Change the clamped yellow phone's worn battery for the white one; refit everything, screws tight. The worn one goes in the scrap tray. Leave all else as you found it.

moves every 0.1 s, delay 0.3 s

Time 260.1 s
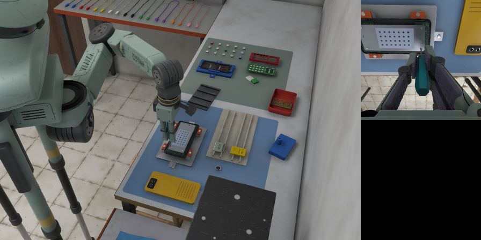C544 R490708450500600500459500409012e434661520

R500501500500555500500e500501500
R500501500500554500500e499499500
R500501500500553500500e500501500
R500501500500554500500e499498500
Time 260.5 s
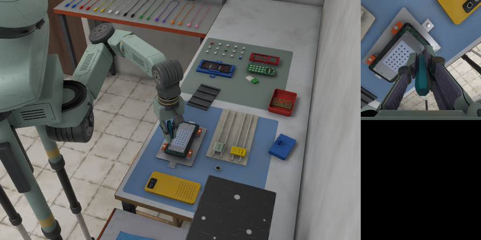C544 R490708450500600500406500466012e435661520

R500501500500554500500e501502500
R500501500500554500500e499498500
R500501500500555500500e500502501
R500501500500554500500e500500500
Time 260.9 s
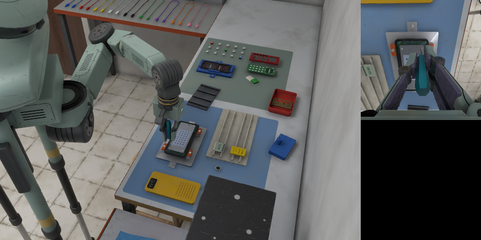C544 R490708450500600500410500543012e434661520

R500501500500555500500e501502500
R500501500500554500500e498499501
R500501500500554499500
R500501500500554499500e505517502
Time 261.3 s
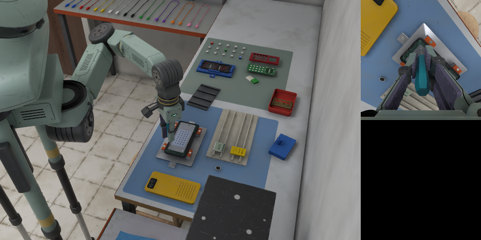C544 R490708450500600500467500594012e435662520

R500501500500550500500
R500501500500531500500
R500500500500513500500
R500497500
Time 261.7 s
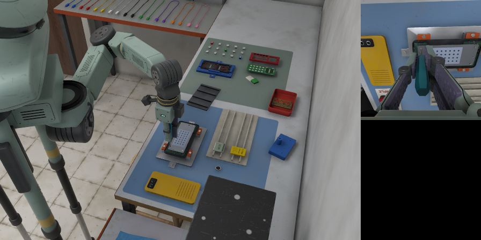C544 R490708450500600500553500585012e437667520

R500494500500496500500
R500494500500477500500
R500497500500458500500
R500500500500449500500
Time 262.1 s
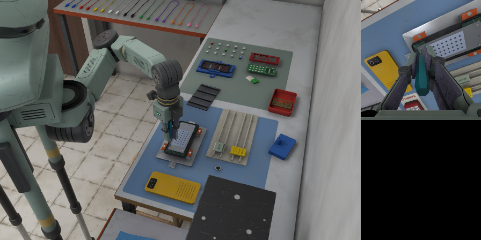C544 R490708450500600500568500573012e437668520

R500501500499446500500e487473496
R500500499499446500500
R501500500500446500500
R501500500500445500500e493482496
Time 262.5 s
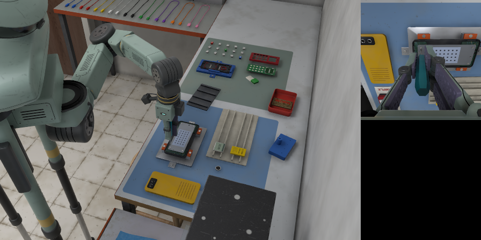C544 R490706450500600500524500597012e435661519

R500500500500446500500
R500500500500446500500e494487496
R500500500500446500500e496492497
R501501500500446500500e500498499
